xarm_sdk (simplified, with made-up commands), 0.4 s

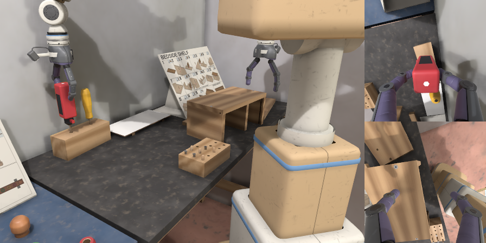R 404 -79 182, -1 0 -100, -90 -43 1, 110, tips 0 -63 146, 0 63 147. L 341 603 197, -1 0 -100, 81 58 0, 43, tips 0 31 145, 0 -28 146. Base. Camera -558 420 430, 92 -19 -36, -20 -98 0
right.set_servo_cartesian([404.0, -78.8, 182.1, 179.7, 0.3, -64.8])
right.set_gripper_position(740)
right.move_thumb(0.0, -63.4, 146.1)
right.move_index(0.0, 63.0, 146.6)
left.set_servo_cartesian([341.2, 602.7, 197.2, -179.9, -0.3, 125.6])
left.set_gripper_position(290)
left.move_thumb(0.0, 31.4, 144.8)
left.move_index(0.0, -28.3, 145.9)
base.move(0.0, 0.0, 0.0)

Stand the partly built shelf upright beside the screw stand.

right.set_gripper_position(738)
right.move_thumb(0.0, -62.7, 146.2)
right.move_index(0.0, 63.0, 146.9)
left.set_servo_cartesian([340.3, 602.4, 255.4, -179.5, -0.4, 125.6])
left.set_gripper_position(418)
left.move_thumb(0.0, 39.3, 145.9)
left.move_index(0.0, -38.9, 147.0)
base.move(-0.1, 0.1, 0.0)
